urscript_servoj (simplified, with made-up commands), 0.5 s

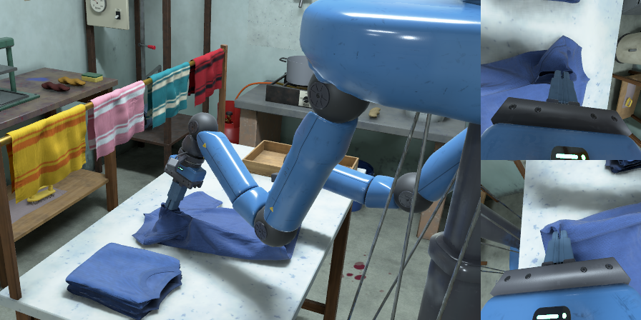R joints -43 29 64 50 -104 85, 323 235 48, -65 42 -63, 55 83 -2, 3. L joints 27 15 108 -20 -113 -84, 453 481 97, 0 34 -94, 75 62 23, 3. Torso joints 641. Base. Camera -790 598 759, 90 -21 -39, -21 -98 5
right: servoj([-0.7448, 0.5090, 1.1236, 0.8813, -1.8112, 1.4826])
right: rq_move(246)
left: servoj([0.4667, 0.2684, 1.8789, -0.3408, -1.9648, -1.4743])
left: rq_move(247)
set_torso([0.641])
set_base([0.000, 0.000, 0.0000])

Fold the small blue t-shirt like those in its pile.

right: servoj([-0.7475, 0.5116, 1.0849, 0.8676, -1.7888, 1.4578])
right: rq_move(254)
left: servoj([0.3757, 0.4023, 1.5429, -0.4115, -1.9918, -1.4948])
left: rq_move(254)
set_base([0.000, 0.000, -0.0003])
